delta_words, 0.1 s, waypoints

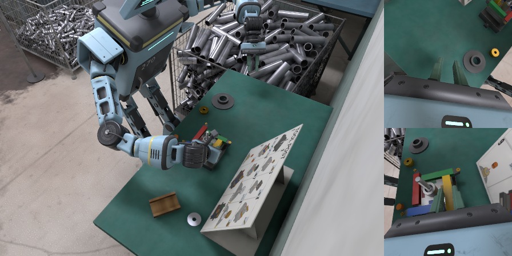R 79 915 669, 41 64 65, 85 0 -53, 20. L 285 855 1090, 2 76 -65, -100 0 -3, 25. Base. Camera 1003, -1 76 64, 100 1 0

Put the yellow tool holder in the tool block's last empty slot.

R down 7 cw 1 close 20 L up 1 away 1 tipaway 0 B500500500
